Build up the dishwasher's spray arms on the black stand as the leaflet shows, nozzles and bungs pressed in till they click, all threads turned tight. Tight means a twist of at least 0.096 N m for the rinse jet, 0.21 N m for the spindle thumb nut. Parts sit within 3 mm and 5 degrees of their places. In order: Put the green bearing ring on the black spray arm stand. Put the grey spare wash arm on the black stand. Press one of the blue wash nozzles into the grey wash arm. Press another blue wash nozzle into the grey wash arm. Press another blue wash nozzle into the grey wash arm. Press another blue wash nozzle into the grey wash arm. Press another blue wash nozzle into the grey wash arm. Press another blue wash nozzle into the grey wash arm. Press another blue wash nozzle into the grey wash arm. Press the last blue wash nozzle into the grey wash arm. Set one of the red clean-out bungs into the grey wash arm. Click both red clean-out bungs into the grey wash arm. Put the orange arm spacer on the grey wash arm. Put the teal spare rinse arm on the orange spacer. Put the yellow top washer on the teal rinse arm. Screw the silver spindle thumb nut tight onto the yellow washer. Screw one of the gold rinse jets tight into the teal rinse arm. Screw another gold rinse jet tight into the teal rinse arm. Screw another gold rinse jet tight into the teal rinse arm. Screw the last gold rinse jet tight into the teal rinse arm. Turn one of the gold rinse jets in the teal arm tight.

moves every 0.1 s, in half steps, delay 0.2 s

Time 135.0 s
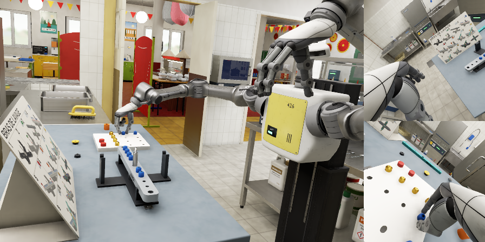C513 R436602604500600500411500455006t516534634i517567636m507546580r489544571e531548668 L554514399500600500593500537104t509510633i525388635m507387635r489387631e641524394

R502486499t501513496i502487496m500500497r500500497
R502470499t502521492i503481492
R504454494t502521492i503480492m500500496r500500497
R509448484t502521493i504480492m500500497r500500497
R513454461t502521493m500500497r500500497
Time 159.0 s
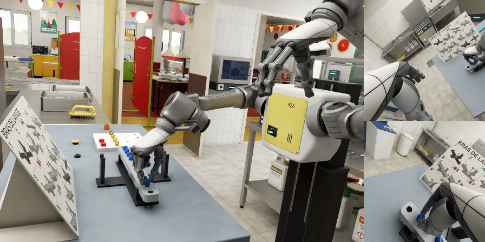C513 R483591446500600500421500439004t516536633i517564636m507548567r489547560e512553550 L555515399500600500593500537104t509510633i525388635m507387635r489387631e641524394

R501506504t510520494
R503508501t510520493
Rt510520493
R501506504t510520493
Rt510519493
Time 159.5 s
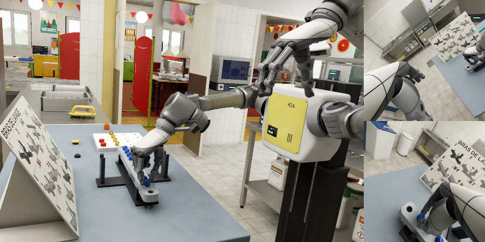C513 R483591446500600500421500439004t516536634i517564636m507548567r489547560e512553550 L555515399500600500593500537104t509510633i525388635m507387635r489387631e641524394

Rt510519493
R501504502t510519494
R503502501t509519494
Rt510520494
R501500504t510520493
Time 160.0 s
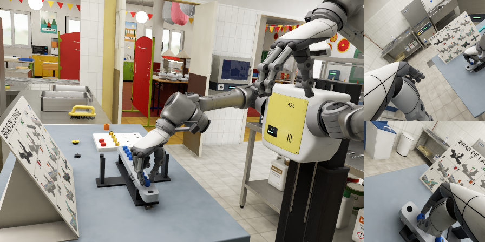C513 R483591445500600500421500439004t516536634i517564636m507548567r489547560e512553550 L555515399500600500593500537104t509510633i525388635m507387635r489387631e641524394

R500500506t510520493
R501500504t510520493
R504498505t509520493
R506498504t509520493
R503500503t509520493
